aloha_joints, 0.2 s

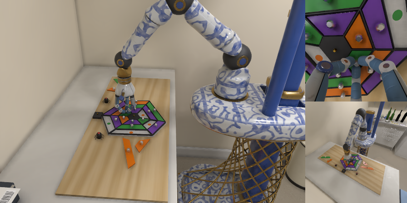R joints -13 44 -14 103 16 36 19, 525 19 36, -1 0 -100, 87 -50 -1, 8, tips 0 -11 146, 11 6 146, -10 6 147. Torso joints 533. Base. Camera 348 993 675, 5 -86 -51, -100 -7 2
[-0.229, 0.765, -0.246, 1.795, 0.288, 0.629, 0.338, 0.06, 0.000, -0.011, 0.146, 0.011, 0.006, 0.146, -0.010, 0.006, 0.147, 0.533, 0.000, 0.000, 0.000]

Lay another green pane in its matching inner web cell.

[-0.228, 0.769, -0.244, 1.793, 0.289, 0.627, 0.338, 0.00, 0.000, -0.008, 0.145, 0.007, 0.003, 0.144, -0.006, 0.003, 0.145, 0.533, 0.000, 0.000, 0.000]
